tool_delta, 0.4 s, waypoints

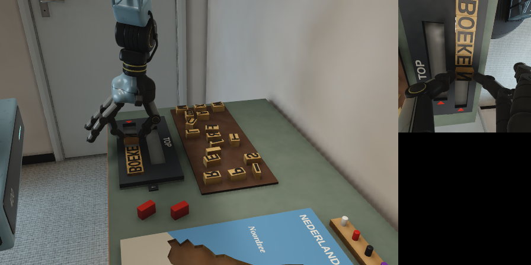R -186 481 836, -13 99 -3, -96 -13 -24, 36, tips 0 -31 176, 30 107 170, 0 28 178, -30 114 166. Camera 536, 0 50 87, 100 -1 0

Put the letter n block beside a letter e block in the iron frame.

R500500511500497500485t500503499i500500500m500495499r500500500
